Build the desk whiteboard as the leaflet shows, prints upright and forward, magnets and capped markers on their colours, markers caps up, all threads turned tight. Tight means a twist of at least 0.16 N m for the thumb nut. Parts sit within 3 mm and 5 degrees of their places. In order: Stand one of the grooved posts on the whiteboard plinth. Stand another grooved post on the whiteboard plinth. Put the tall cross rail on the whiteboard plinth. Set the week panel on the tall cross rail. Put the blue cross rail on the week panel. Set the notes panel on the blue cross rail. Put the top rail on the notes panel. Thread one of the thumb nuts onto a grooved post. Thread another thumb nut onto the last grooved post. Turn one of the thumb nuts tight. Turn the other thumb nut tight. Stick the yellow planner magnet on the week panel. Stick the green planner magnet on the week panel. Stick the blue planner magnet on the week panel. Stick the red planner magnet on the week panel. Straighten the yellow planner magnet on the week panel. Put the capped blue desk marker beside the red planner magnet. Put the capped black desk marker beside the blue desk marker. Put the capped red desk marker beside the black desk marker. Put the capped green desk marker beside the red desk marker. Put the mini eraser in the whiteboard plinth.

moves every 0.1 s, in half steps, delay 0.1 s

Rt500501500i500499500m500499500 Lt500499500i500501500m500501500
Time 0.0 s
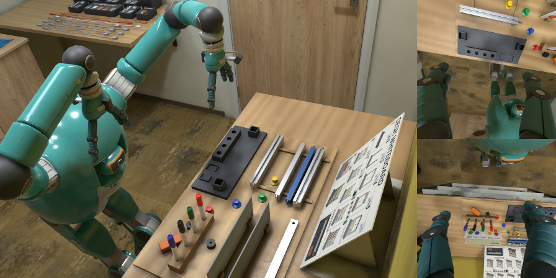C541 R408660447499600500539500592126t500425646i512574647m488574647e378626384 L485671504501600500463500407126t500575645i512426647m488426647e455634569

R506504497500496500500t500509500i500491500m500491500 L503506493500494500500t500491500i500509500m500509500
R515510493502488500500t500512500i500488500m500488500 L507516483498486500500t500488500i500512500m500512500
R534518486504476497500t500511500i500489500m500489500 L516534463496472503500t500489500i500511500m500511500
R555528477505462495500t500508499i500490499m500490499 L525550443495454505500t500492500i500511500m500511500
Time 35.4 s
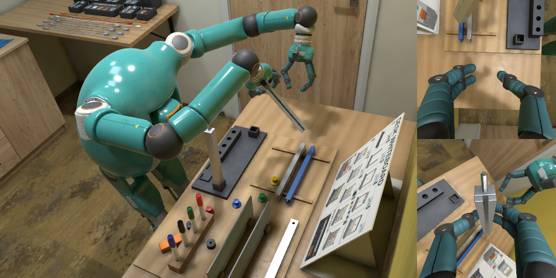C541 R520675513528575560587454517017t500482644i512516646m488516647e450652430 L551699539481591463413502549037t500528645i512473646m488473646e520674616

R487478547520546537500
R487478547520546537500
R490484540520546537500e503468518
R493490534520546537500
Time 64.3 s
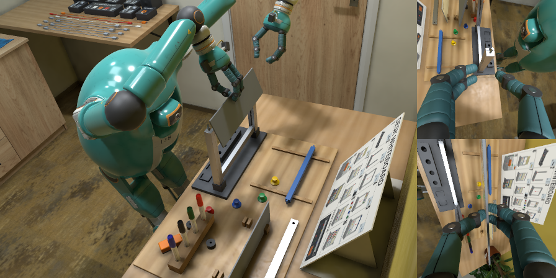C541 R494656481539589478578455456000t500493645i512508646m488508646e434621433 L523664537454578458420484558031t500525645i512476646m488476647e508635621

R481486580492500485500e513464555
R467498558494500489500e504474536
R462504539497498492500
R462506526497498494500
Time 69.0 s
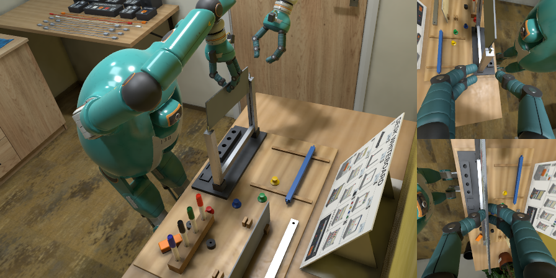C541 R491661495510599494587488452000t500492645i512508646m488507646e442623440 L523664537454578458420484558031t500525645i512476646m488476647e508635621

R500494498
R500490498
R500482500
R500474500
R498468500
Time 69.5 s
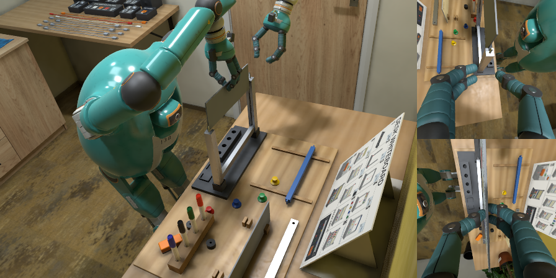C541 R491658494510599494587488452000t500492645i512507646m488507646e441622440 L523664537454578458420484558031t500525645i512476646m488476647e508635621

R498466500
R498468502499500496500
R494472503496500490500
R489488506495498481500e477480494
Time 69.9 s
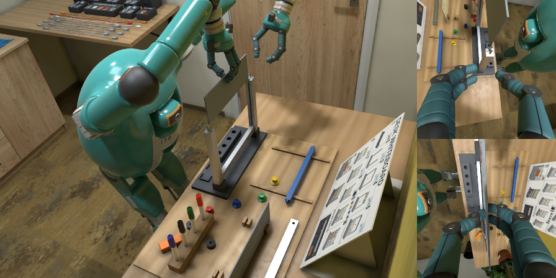C541 R490651495513599494587486452000t500492645i512507646m488507646e440619442 L523664537454578458420484558031t500525645i512476646m488476647e508635621

R483504509493496471500
R479510509493496467500
R479510509493498467500
R479510509490498465500
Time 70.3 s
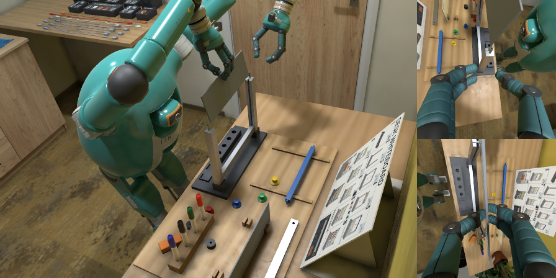C541 R487652496534593489583465456000t500492645i512507646m488507646e433616438 L523664537454578458420484558031t500525645i512476646m488476647e508635621

R479512509491496467500
R479512509493496469500
R483510509493498471500
R489506506495498481500
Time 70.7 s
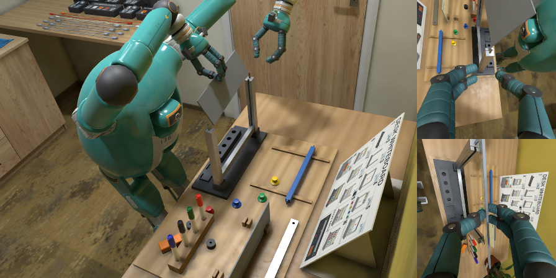C541 R483655498557581484572442461000t500492645i512507646m488507646e428614436 L523664537454578458420484558031t500525645i512476646m488476647e508635621

R492504503498498488500
R496502501499500494500
hold
R500500500
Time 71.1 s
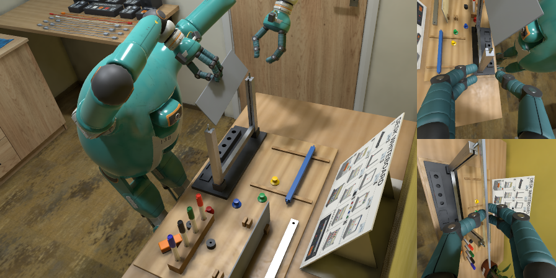C541 R482655499563575483567436462000t500492645i512507646m488507646e428613436 L523664537454578458420484558031t500525645i512476646m488476647e508635621

hold
hold
R500502502496502503500
R498506502493506507500
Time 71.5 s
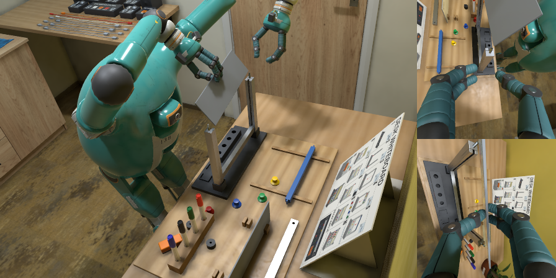C541 R482656499562576481567436463000t500492645i512507646m488507646e428613437 L523664537454578458420484558031t500525645i512476646m488476647e508635621

R497508505489508510500
R499508504489508510500
R499508504491506508500
R498510502e502492514
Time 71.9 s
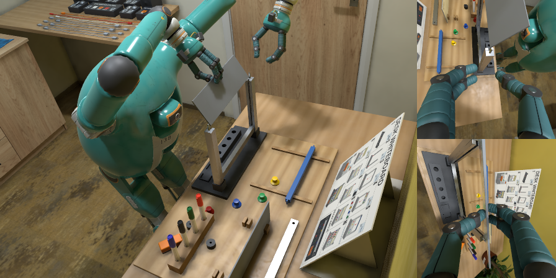C541 R482658499555579472569438463000t500492645i512507646m488507646e431611442 L523664537454578458420484558031t500525645i512476646m488476647e508635621

R500508502
R500506502
R503506504
R503504504502500500500
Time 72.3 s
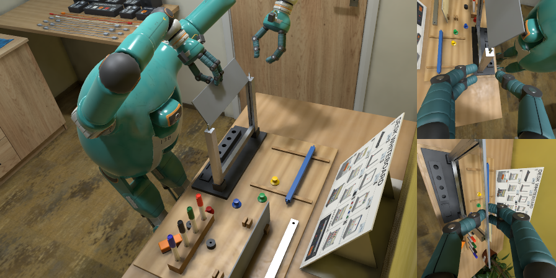C541 R482660500555578472569438464000t500492645i512507646m488507646e432611443 L523664537454578458420484558031t500525645i512476646m488476647e508634621

R500504502504500497500
R498506498504500497500
R498506498504500499500
R500506500502500500500
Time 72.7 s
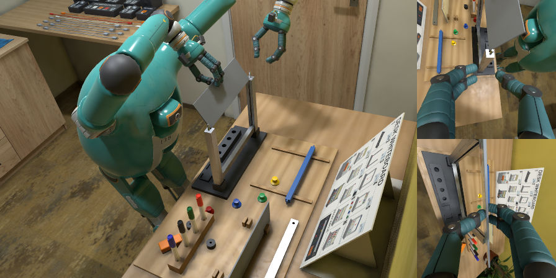C541 R482661500556578474569438462000t500492645i512507646m488507646e432611442 L523664537454578458420484558031t500525645i512476646m488476647e508634621

R500508500
R500510500500500500500
R500496500
hold
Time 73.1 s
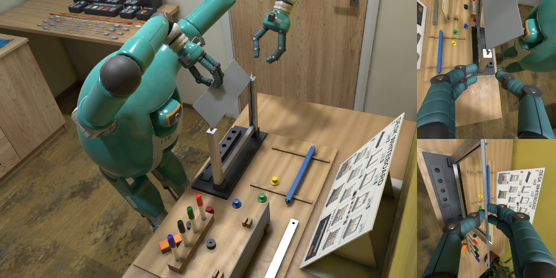C541 R481661500557578474568438462000t500492645i512507646m488507646e432612442 L523664537454578458420484558031t500525645i512476646m488476647e508634621

hold
hold
hold
R500500500
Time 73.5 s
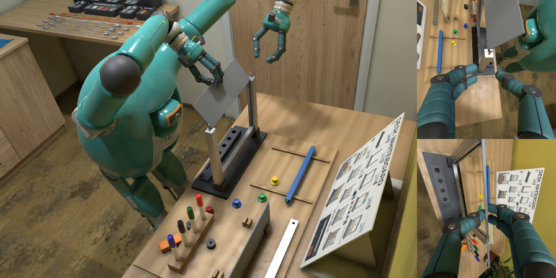C541 R482661500557578474568438462000t500492645i512507646m488507646e432612442 L523664537454578458420484558031t500525645i512476646m488476647e508634621

R504498497503500506500
R513494492511500518500
R522490486517500528500
R525490482518500534500
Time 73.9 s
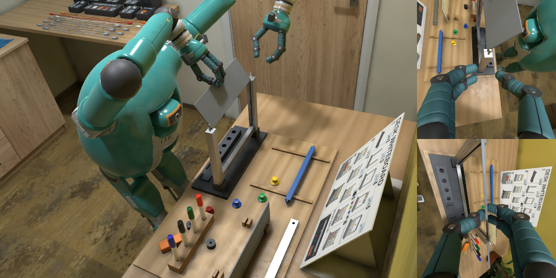C541 R484660499546586481575450457000t500492645i512507646m488507646e433615439 L523664537454578458420484558031t500525645i512476646m488476647e508634621

R525492482518500534500
R526498484520500533500
R524504484518500534500
R522510486515500530500
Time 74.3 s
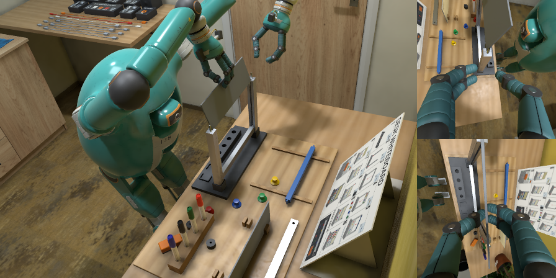C541 R489659495522597494585478452000t500492645i512507646m488507646e437621437 L523664537454578458420484558031t500525645i512476646m488476647e508634621

R518516489512500522500
R509516494
R500512500
hold
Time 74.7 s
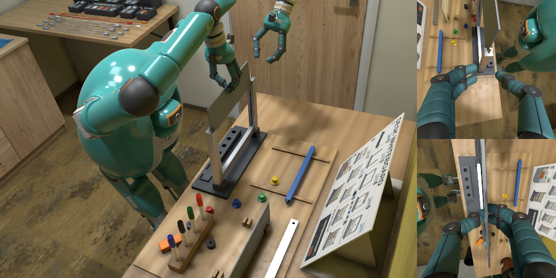C541 R491662494513599500587489451000t500492645i512507646m488507646e440624436 L523664537454578458420484558031t500525645i512476646m488476647e508634621

hold
hold
R500510500
R500524500500500502500
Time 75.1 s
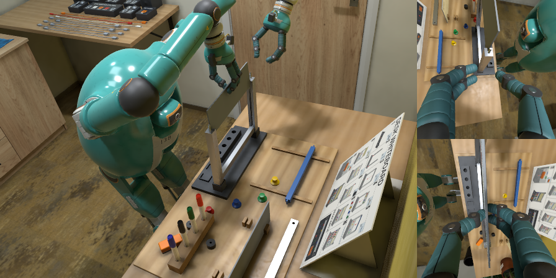C541 R491663494513599499587489451000t500492645i512507646m488507646e440625436 L523664537454578458420484558031t500525645i512476646m488476647e508634621

R500548500
R502566500502500502500e506524485
R502578500502500502500
R500582502
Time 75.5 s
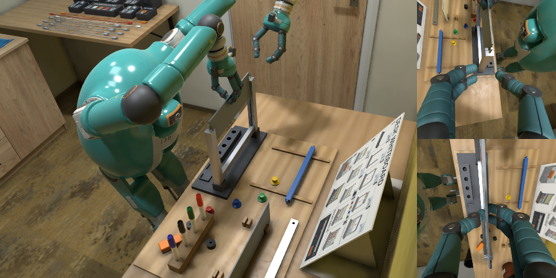C541 R491677494511599501587491451000t500492645i512507646m488507646e442630433 L523664537454578458420484558031t500525645i512476646m488476647e508634621

R500582502502500502500
R500582500
R500582500500500502500
R500580502500500502500e513536494
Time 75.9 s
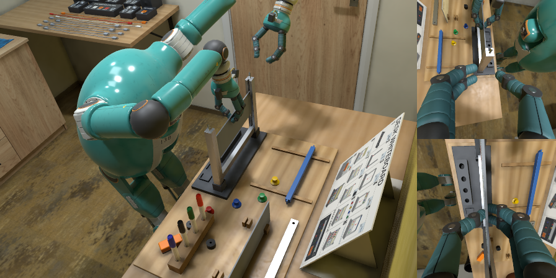C541 R491695494509600501587492451000t500492645i512507646m488507646e445639430 L523664537454578458420484558031t500525645i512476646m488476647e508634621

R500562502502500502500e510528496
R500542500e506518497
R500526500
R500510500
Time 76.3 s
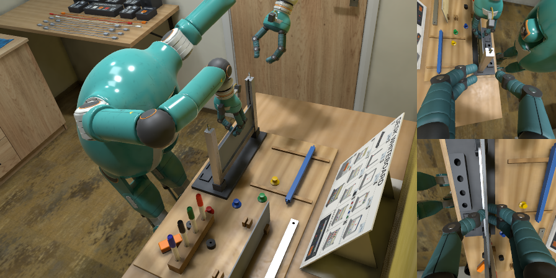C541 R491706494509600502587494451000t500492645i512507646m488507646e447644429 L523664537454578458420484558031t500525645i512476646m488476647e508635621

R500502500
hold
hold
R500500500
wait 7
R500502500t500517491i500486493m500486493 L505508491500500498500
